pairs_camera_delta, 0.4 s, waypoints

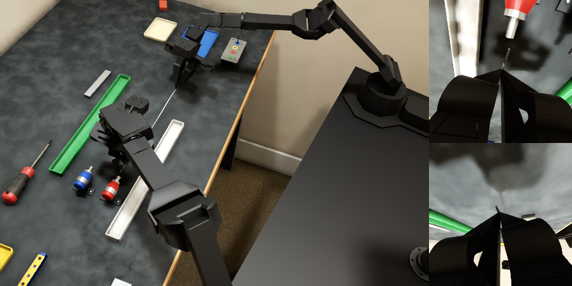R -109 -169 1235, -42 85 31, 88 47 -10, 1. L -221 42 1066, -4 51 86, -93 -33 16, 2. Camera 924, 9 -62 -78

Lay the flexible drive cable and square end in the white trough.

R: position x=+1 y=+11 z=-32 rotation rx=+0.6 ry=-1.7 rz=-0.1 grip=-1 | L: position x=+6 y=+8 z=-36 rotation rx=-0.4 ry=+0.1 rz=-0.1 grip=-2
